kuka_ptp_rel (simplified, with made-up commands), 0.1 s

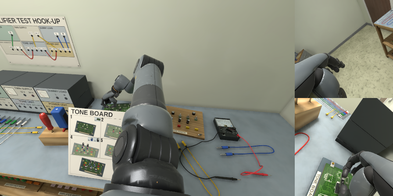R joints 35 103 -99 64 19 36 87, 395 -730 47, -2 2 -100, 100 -7 -2, 7, tips 17 29 108, 25 60 108, 6 45 65, -13 42 58. L joints 55 74 -21 121 72 -96 51, 556 242 383, 0 0 -100, -100 0 0, 96, tips 17 13 122, 29 -106 123, 6 -107 125, -18 -107 121. Torso joints 686. Base. Head -83 35. Camera 61 -87 608, 10 -81 -58, -99 -12 0

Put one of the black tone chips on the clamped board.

R: PTP_REL {A1 0.10, A2 0.00, A3 0.01, A4 0.08, A5 -0.33, A6 -0.33, A7 0.26}
R: GRIP(0.0)
